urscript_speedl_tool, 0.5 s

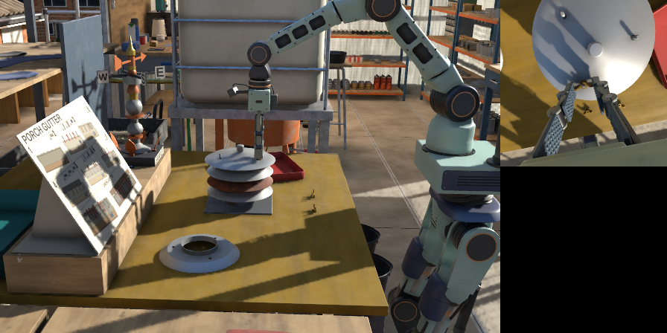R 30 486 1645, 0 100 0, 4 0 100, 33. Base. Camera 1548, 0 31 95, 100 -1 0

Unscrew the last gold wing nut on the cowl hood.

speedl(in_tool([0.000, 0.000, 0.000, 0.00, 0.00, -1.17]), a=5)
rq_move(214)
set_base([0.000, 0.000, 0.000])
